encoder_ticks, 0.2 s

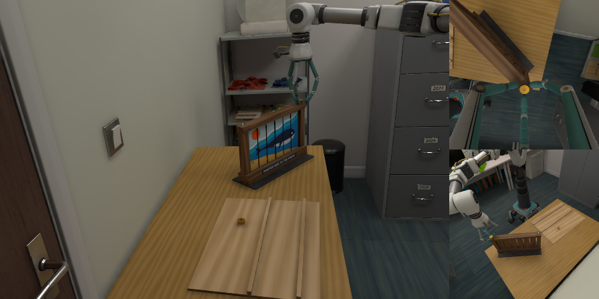R joints 62 84 -49 56 -98 96 -90, 429 -737 221, 0 0 -100, -50 -87 0, 31, tips 0 -22 200, 19 11 199, -19 11 199. Torso joints 317. Base. Camera 679 574 595, 3 -92 -38, -100 0 -8
2751,3006,1488,2683,933,3135,1021,31,0,-22,200,19,11,199,-19,11,199,317,0,0,2048

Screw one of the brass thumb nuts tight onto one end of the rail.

2752,3004,1490,2679,931,3137,853,31,0,-22,200,19,11,199,-19,11,199,317,0,0,2048
